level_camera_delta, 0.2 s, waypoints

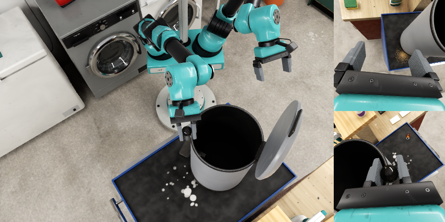R 5 819 334, 9 63 -77, -99 1 -11, 31. L 319 827 567, 22 73 -65, -95 0 -32, 94. Camera 1227, -7 89 46, 100 7 0

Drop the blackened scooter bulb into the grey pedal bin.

R551512505501496501496 L500500500500500500501
